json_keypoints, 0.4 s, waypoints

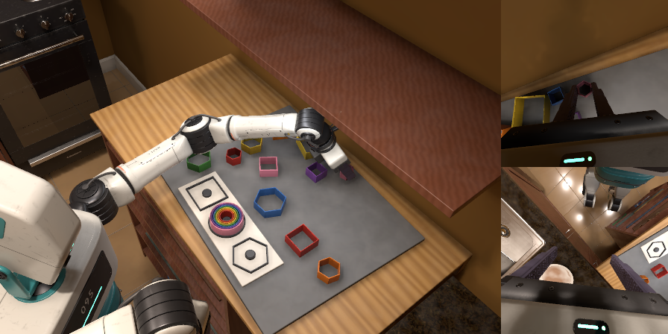R 418 -138 1173, 0 0 -100, 0 100 0, 128. L 632 547 946, 43 29 -85, 55 -83 0, 34. Base. Camera 553 -322 1911, -14 64 -75, 98 21 0
{"right": {"points": [417.8, -138.5, 1293.3, 417.8, -212.5, 1173.2, 417.8, -64.5, 1173.3]}, "left": {"points": [580.6, 512.6, 1048.5, 647.3, 524.8, 945.9, 617.6, 569.6, 946.0]}, "base": [0.0, 0.0, 0.000]}

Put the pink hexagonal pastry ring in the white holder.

{"right": {"points": [417.5, -138.9, 1293.3, 417.5, -212.8, 1173.3, 417.6, -64.8, 1173.4]}, "left": {"points": [557.1, 485.7, 1093.6, 624.0, 493.4, 991.0, 599.2, 538.3, 991.1]}, "base": [-0.1, 0.0, 0.000]}
